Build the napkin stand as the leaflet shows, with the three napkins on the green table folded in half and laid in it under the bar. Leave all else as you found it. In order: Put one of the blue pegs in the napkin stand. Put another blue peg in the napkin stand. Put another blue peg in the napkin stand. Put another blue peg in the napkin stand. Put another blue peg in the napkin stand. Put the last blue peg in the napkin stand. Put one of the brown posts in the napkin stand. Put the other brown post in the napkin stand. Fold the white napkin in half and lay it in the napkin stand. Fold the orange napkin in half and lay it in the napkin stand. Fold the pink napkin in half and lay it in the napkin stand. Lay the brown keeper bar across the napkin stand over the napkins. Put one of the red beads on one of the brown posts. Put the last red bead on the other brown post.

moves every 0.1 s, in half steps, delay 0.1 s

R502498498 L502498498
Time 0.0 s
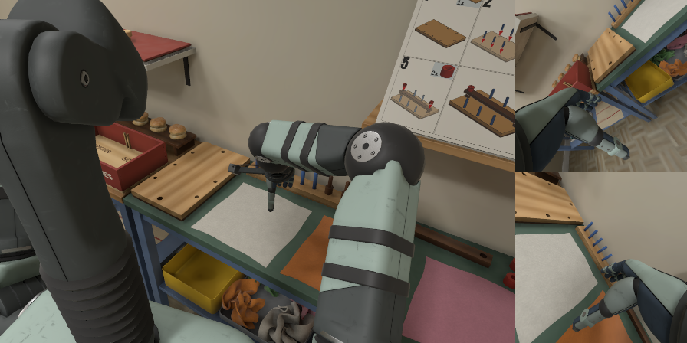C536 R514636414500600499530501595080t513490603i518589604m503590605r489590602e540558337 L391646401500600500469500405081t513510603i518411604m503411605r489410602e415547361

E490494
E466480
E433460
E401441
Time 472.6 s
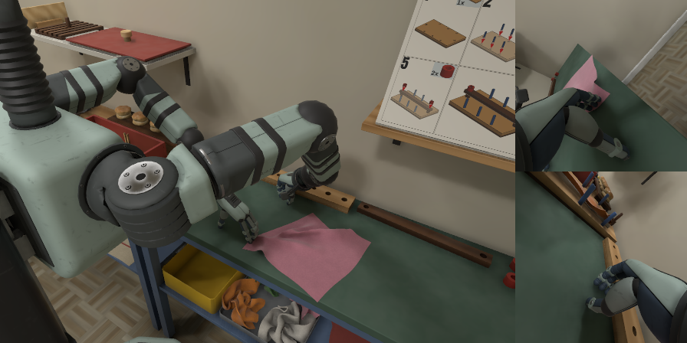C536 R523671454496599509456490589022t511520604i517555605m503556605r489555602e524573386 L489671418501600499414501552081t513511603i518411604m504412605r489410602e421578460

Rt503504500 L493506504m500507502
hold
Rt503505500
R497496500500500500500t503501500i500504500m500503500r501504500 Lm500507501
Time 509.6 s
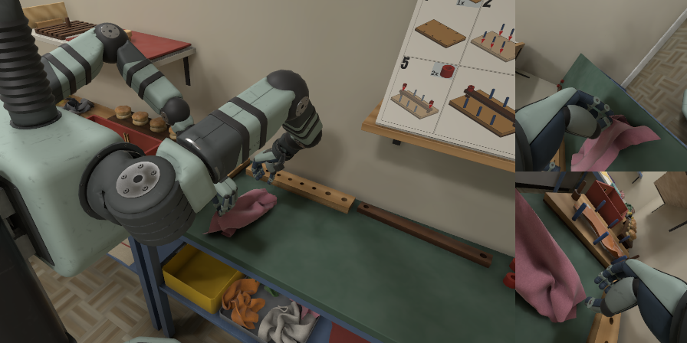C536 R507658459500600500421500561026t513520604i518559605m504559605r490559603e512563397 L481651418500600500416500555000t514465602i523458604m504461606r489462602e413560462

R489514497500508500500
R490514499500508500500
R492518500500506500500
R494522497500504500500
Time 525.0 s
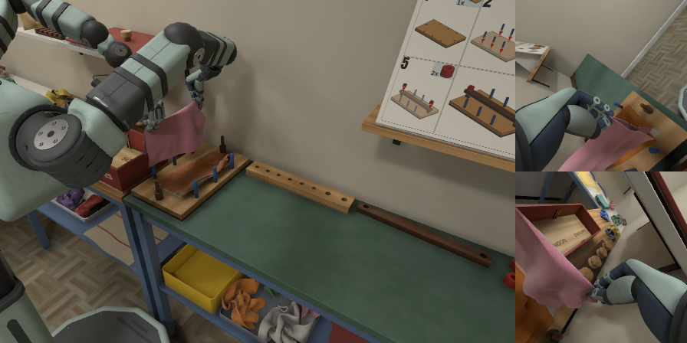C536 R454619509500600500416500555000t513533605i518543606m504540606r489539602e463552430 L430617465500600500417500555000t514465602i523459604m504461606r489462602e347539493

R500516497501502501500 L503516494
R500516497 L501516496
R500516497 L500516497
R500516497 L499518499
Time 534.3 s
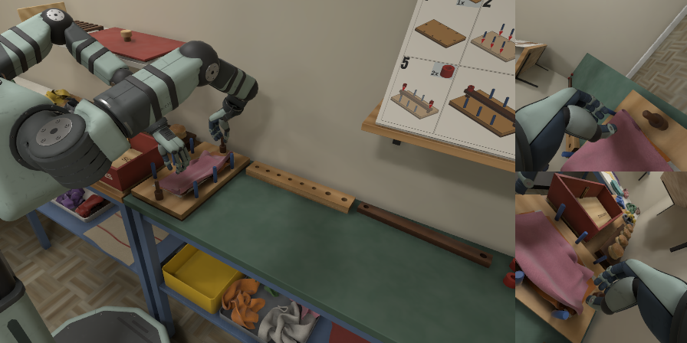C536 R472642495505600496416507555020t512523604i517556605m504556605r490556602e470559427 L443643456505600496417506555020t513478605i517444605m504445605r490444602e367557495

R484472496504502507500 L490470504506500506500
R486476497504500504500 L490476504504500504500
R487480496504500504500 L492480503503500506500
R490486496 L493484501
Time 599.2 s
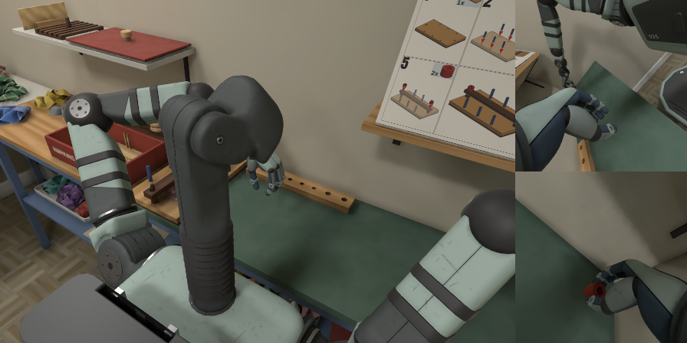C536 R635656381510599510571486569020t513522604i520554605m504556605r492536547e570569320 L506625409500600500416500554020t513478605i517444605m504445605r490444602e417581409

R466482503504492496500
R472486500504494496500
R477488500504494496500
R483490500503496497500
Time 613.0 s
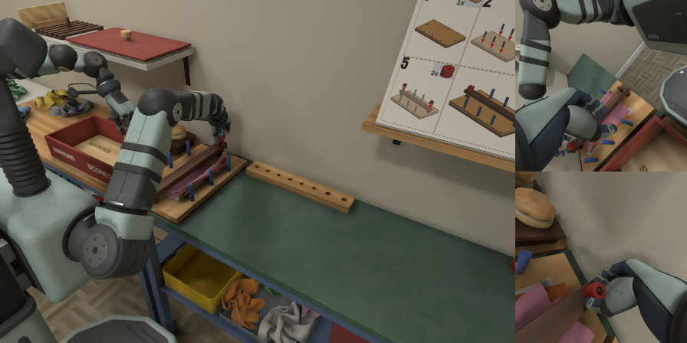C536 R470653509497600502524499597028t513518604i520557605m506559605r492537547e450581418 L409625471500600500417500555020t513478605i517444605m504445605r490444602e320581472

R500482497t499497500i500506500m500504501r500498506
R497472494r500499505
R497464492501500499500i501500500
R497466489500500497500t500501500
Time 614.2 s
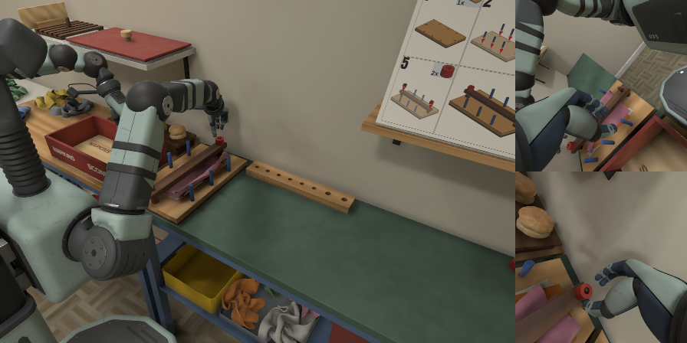C536 R469643507500600501524499597038t513514604i520565606m506565606r492533555e447576413 L409625471500600499417500555020t513478605i517444605m504445605r490444602e320581472

R522498472503508500500
R528498466503510500500
R535498459504514499500
R541498450504516499500
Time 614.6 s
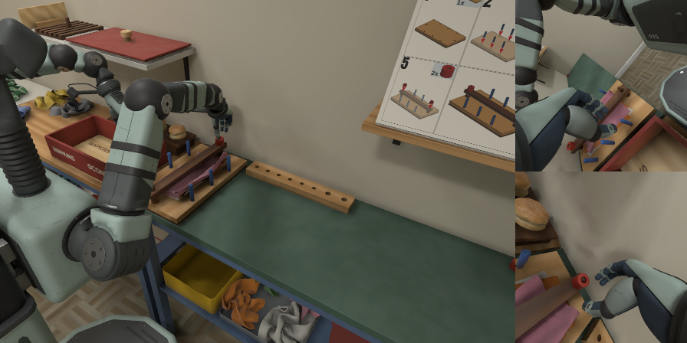C536 R475642500501600503530496595040t513513604i520566606m506566606r492533555e448572408 L409625471500600500417500555020t513478605i517444605m504445605r490444602e320581472

R550498440504518499500
R556498434506520497500
R557502433506524497500
R556504434503526497500
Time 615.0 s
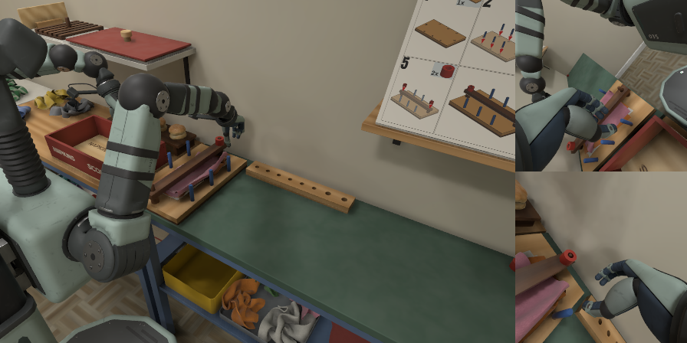C536 R486642488503600507544492590040t513513604i520566606m506566606r492533555e449567400 L409625471500600500417500555020t513478605i517444605m504445605r490444602e320581472

R553506437503526497500
R552508442504526496500
R552510442504528496500
R552510442504530496500
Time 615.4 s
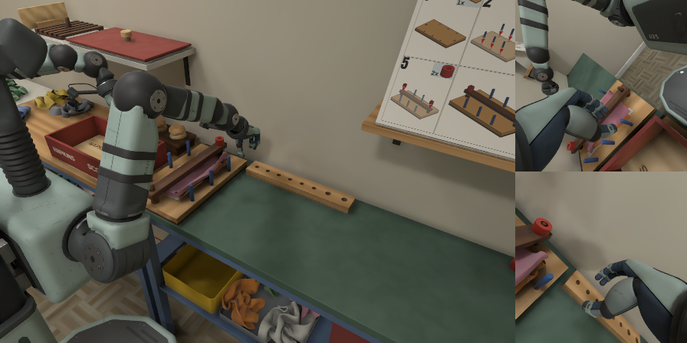C536 R498644474508599509561488579040t513513604i520566606m506566606r492533555e449564395 L409625471500600500417500555020t513478605i517444605m504445605r490444602e320581472

R552512442504528496500
R553512443504528496500
R553514443503528497500
R552518444503528497500
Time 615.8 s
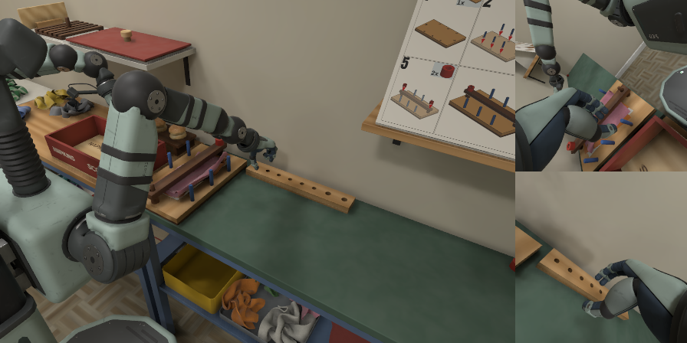C536 R510647462513599510576484563040t513513604i520566606m506566606r492533555e450564393 L409625471500600500417500555020t513478605i517444605m504445605r490444602e320581472

R553520446503526497500
R550518449503522497500
R545518454501520499500
R539516460500518497500
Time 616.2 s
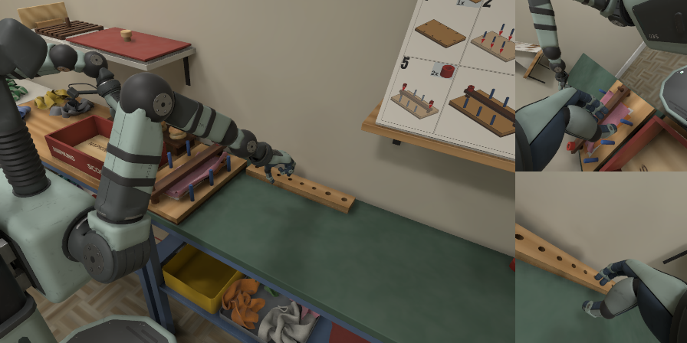C536 R522651451516598510586481547040t513513604i520566606m506566606r492533555e455565393 L409625471500600500417500555020t513478605i517444605m504445605r490444602e320581472

R532512467500514497500
R527510473501512499500
R521508479501510499500
R513506484500506500500
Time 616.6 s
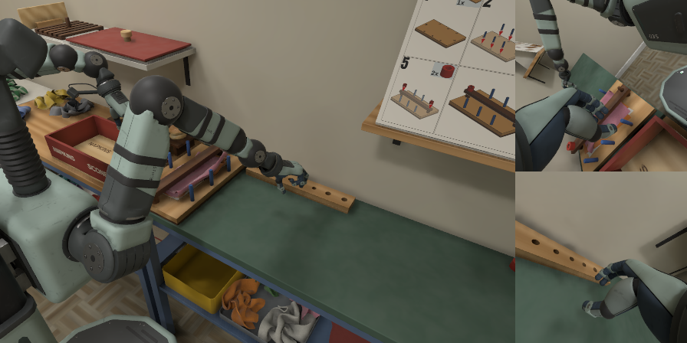C536 R529654444519598508590480538040t513513604i520566606m506566606r492533555e458566394 L409625471500600500417500555020t513478605i517444605m504445605r490444602e320581472

R506502491
hold
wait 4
R497500500
hold
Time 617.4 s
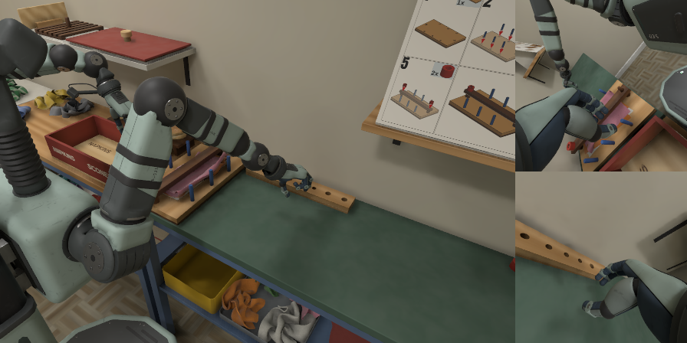C536 R530654443519598508591480536040t513513604i520566606m506566606r492533555e458566394 L409625471500600500417500555020t513478605i517444605m504445605r490444602e320581472

hold
hold
B500498500
B500492500
B500483500
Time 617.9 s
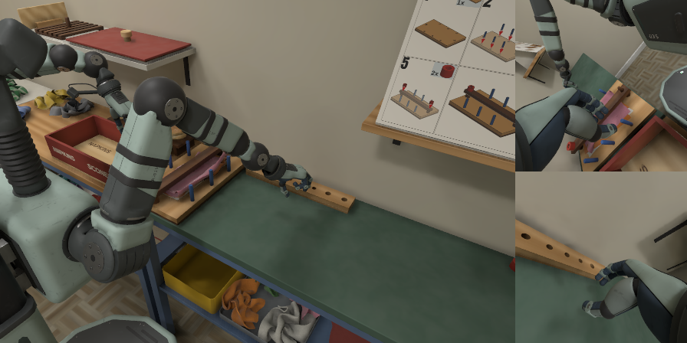C536 R530654443519598508591480536040t513513604i520566606m506566606r492533555e459566393 L409625471500600499417501555020t513478605i517444605m504445605r490444602e321581471

B501474500
B501465500
B501457500
B501451500
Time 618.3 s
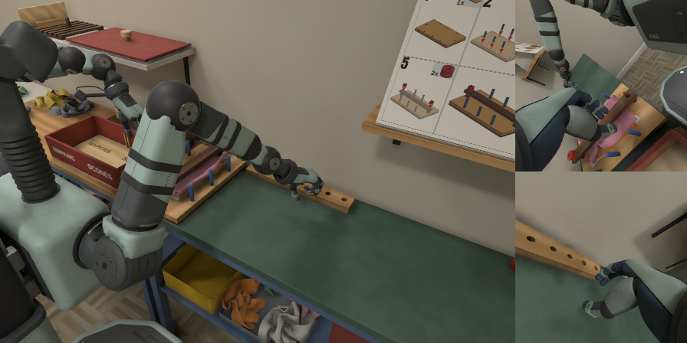C536 R541654436519598508591480536040t513513604i520566606m506566606r492533555e472566385 L420625464500600499417501555020t513478605i517444605m504445605r490444602e334581463

B501445500
B501440500
B501437500
B501434500
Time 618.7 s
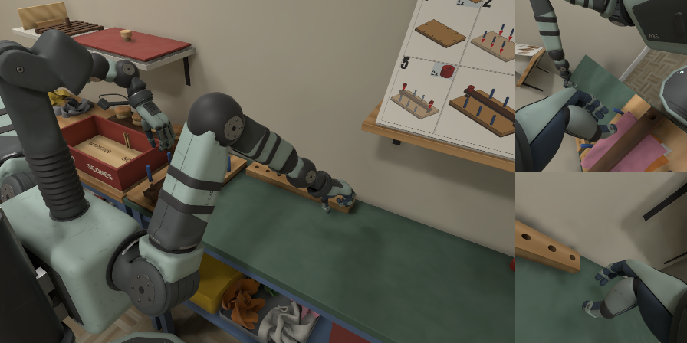C536 R562654422519598508591480536040t513513604i520566606m506566606r492533555e494566371 L441625450500600500417500555020t513478605i517444605m504445605r490444602e355581449

B501432500
B501431499
B501432499
B501435500
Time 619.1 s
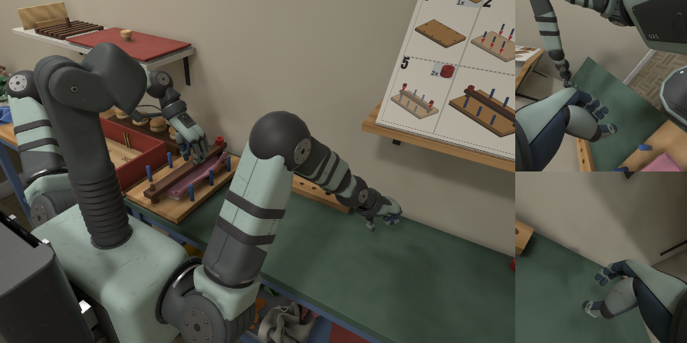C536 R588655406519598508591480536040t513513604i520566606m506566606r492533555e519566355 L467625434500600500417500555020t513478605i517444605m504445605r490444602e381581433

B501438500
B501442500
B501448500
B501454500
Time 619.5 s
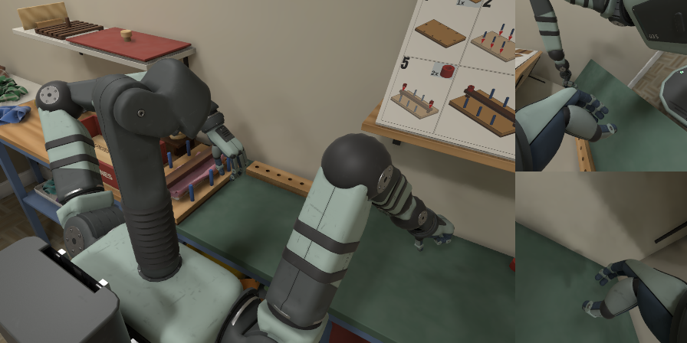C536 R611655391519598508591480536040t513513604i520566606m506566606r492533555e541566341 L490625419500600500417500555020t513478605i517444605m504445605r490444602e403581419

B501462500
B500470500
B500478500
B500486500
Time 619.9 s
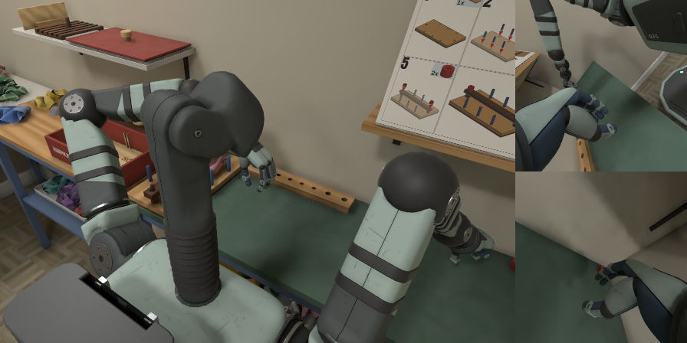C536 R624655382518598508591480536040t513513604i520566606m506566606r492533555e553566333 L503625411500600500417500555020t513478605i517444605m504445605r490444602e415581411

hold
hold
hold
hold
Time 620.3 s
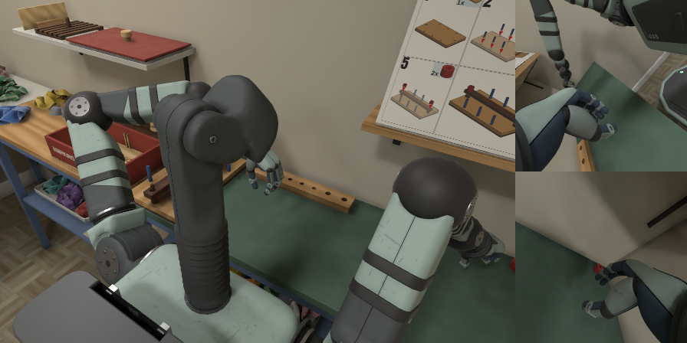C536 R626654381519598508591480536040t513513604i520566606m506566606r492533555e554566332 L505625410500600500417500555020t513478605i517444605m504445605r490444602e416581411

hold
hold
hold
hold
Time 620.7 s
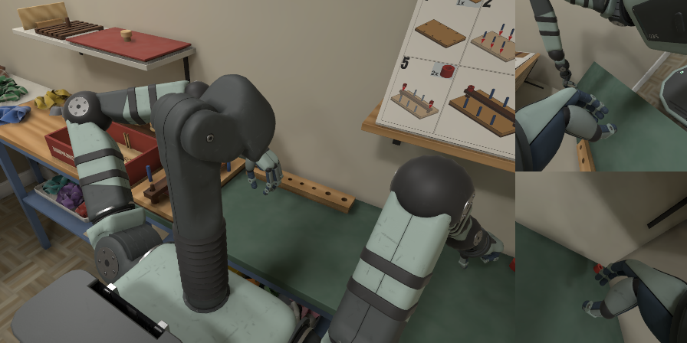C536 R626655381519598508591480536040t513513604i520566606m506566606r492533555e554566332 L505625409500600500417500555020t513478605i517444605m504445605r490444602e416581411

R506500500500502500500
R514504500501504501500
R521506501501506501500
R528508503500508503500
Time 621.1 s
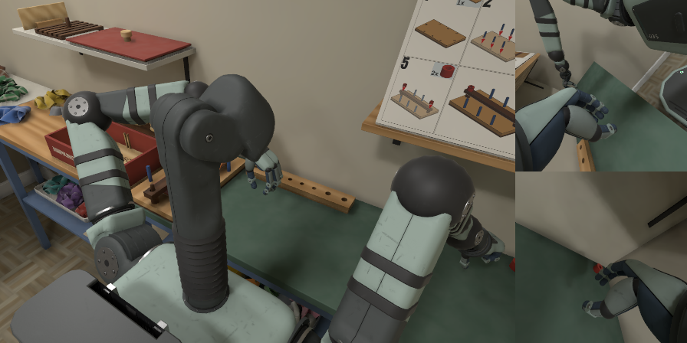C536 R628655382518598508592480534040t513513604i520566606m506566606r492533555e556568333 L505625410500600500417500555020t513478605i517444605m504445605r490444602e416581411

R537512505501512504500
R544514507503514506500
R552514507503514506500
R557516508503516506500
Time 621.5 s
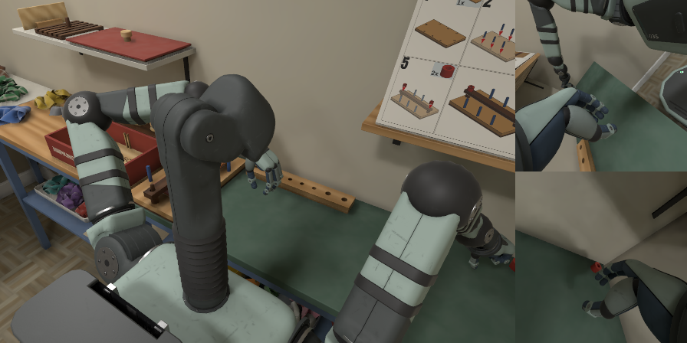C536 R637658383515599507595483526040t513513604i520566606m506566606r492533555e563573337 L505625410500600500417500555020t513478605i517444605m504445605r490444602e416581411

R558516509503518506500
R560516511503518506500
R557512514503516506500
R552508515503514506500
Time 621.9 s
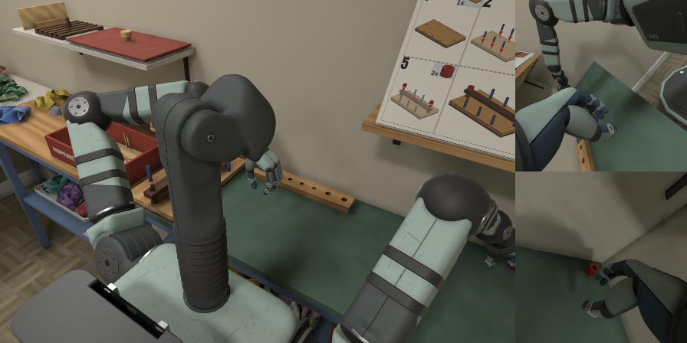C536 R650662386511599507598488512040t513513604i520566606m506566606r492533555e571582342 L505625410500600500417500555020t513478605i517444605m504445605r490444602e416581411

R547506512503512506500
R540506511503512506500
R533504510501510504500
R526502508503506503500
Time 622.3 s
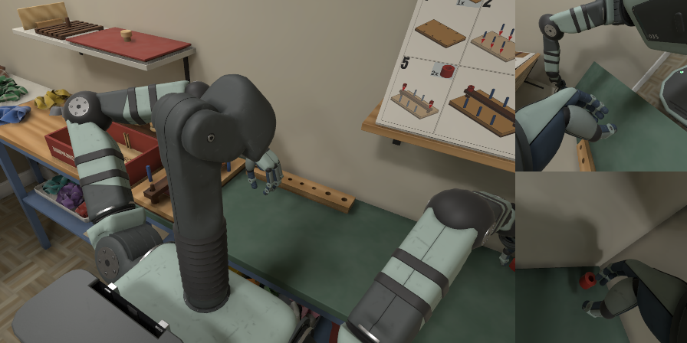C536 R660664389507599508600493503040t513513604i520566606m506566606r492533555e577592345 L505625409500600500417500555020t513478605i517444605m504445605r490444602e416581411

R520500505501506501500
R514500503501504501500
hold
hold
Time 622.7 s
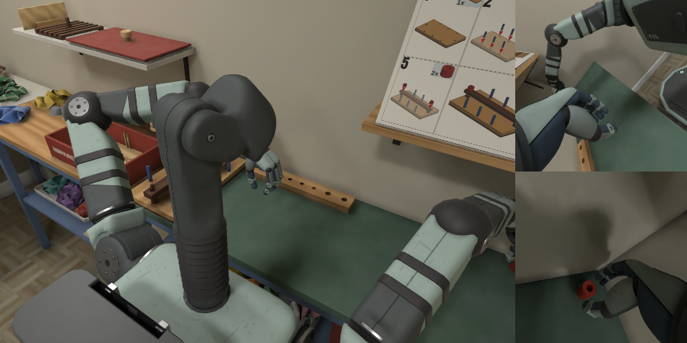C536 R664665391506599509600494499040t513513604i520566606m506566606r492533555e580596346 L505625410500600500417500555020t513478605i517444605m504445605r490444602e416581411

R499498499
hold
hold
R500500500
R500502503
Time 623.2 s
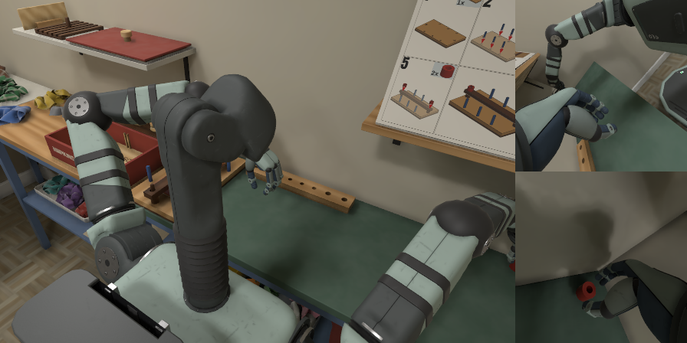C536 R664665391506599509600494499040t513513604i520566606m506566606r492533555e580596346 L505625409500600500417500555020t513478605i517444605m504445605r490444602e416581411

R500504503
R501506504
R500508503
R499508501
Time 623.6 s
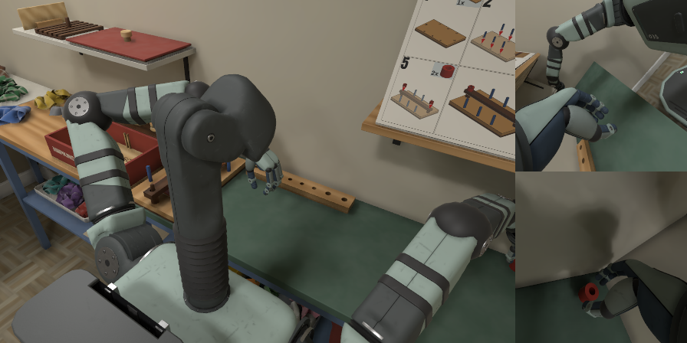C536 R665666392506599509600494499040t513513604i520566606m506566606r492533555e580598347 L505625410500600500417500555020t513478605i517444605m504445605r490444602e416581411

R499508499
R499508499
R499510499
R499508499
